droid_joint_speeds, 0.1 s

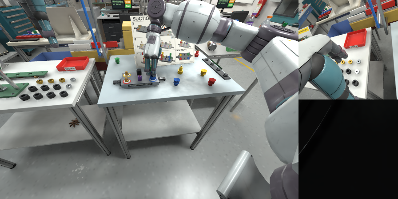R joints 125 69 -80 98 128 -99 -86, 622 -377 78, 0 -2 -100, -52 85 -1, 7, tips 21 45 153, 34 73 154, 8 71 153. L joints 139 24 -74 99 69 -98 70, 769 -45 264, 0 0 -100, -100 0 0, 119, tips 22 14 152, 30 -130 154, 6 -130 154. Torso joints 283. Base. Camera 242 -50 374, 55 -44 -71, -62 -78 0

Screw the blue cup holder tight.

[0.06, 0.49, -0.07, 0.45, -0.27, 1.15, 1.56, 1.00, 0.005, -0.008, 0.009, 0.000, 0.000, 0.000, 0.000, 0.000, 0.000, 0.00, 0.00, 0.00, -0.01, 0.00, 0.00, -0.01, 0.00, 0.000, 0.000, 0.000, 0.000, 0.000, 0.000, 0.000, 0.000, 0.000, -0.003, 0.000, 0.000, 0.00]
